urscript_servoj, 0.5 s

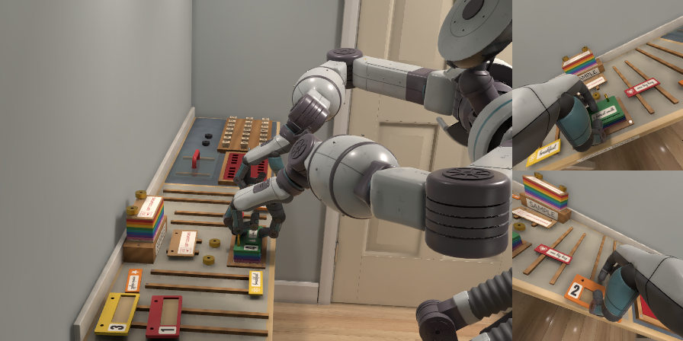R joints 127 51 -97 130 50 -75 92, 662 -95 22, 0 14 -99, 100 -6 -1, 12, tips 24 36 134, 26 81 136, 9 54 93. L joints -44 117 73 131 52 -63 84, 666 181 34, 2 -16 -99, -100 -3 -2, 11, tips 24 -36 133, 26 -78 136, 9 -55 81. Torso joints 278. Base. Camera 616 1489 681, 3 -94 -35, -100 -5 4
servoj([2.2098, 0.8970, -1.6921, 2.2679, 0.8655, -1.3084, 1.6005]) # right
rq_move(230) # right
set_thumb([0.024, 0.036, 0.134]) # right
set_index([0.026, 0.081, 0.136]) # right
set_middle([0.009, 0.054, 0.093]) # right
servoj([-0.7693, 2.0376, 1.2807, 2.2861, 0.9022, -1.0934, 1.4644]) # left
rq_move(232) # left
set_thumb([0.024, -0.036, 0.133]) # left
set_index([0.026, -0.078, 0.136]) # left
set_middle([0.009, -0.055, 0.081]) # left
set_torso([0.278])
set_base([0.000, 0.000, 0.0000])

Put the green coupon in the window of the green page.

servoj([2.1969, 0.8939, -1.7089, 2.2619, 0.8461, -1.2959, 1.6088]) # right
set_thumb([0.024, 0.035, 0.134]) # right
set_index([0.025, 0.081, 0.135]) # right
servoj([-0.7981, 2.0355, 1.3114, 2.2849, 0.9019, -1.1084, 1.4519]) # left
rq_move(220) # left
set_thumb([0.025, -0.031, 0.133]) # left
set_index([0.026, -0.084, 0.136]) # left
set_middle([0.009, -0.055, 0.083]) # left
set_torso([0.289])
set_base([0.000, 0.000, -0.0001])
